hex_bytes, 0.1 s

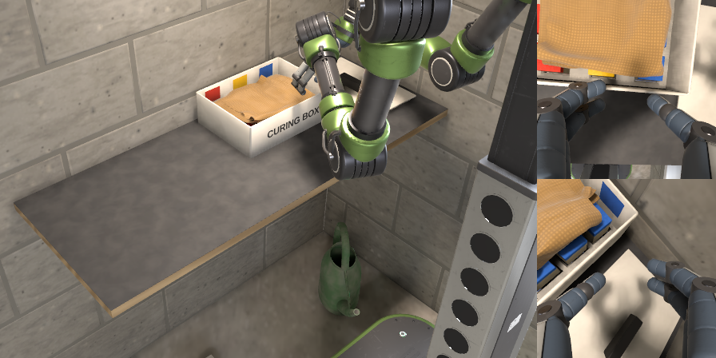R 160 878 1672, -53 76 37, 3 -42 91, 46, tips 0 -32 145, 12 31 147, -12 31 147. L 120 866 1479, -22 92 31, 74 -5 67, 46, tips 0 32 145, 12 -31 147, -12 -31 147. Base. Camera 1025, 1 63 78, 100 -1 0

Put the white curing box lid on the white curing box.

7837EC7E87C87C360DA3A8008008008008008008008008007C16E57D08178047F8A28800800800800800800800800800800800800
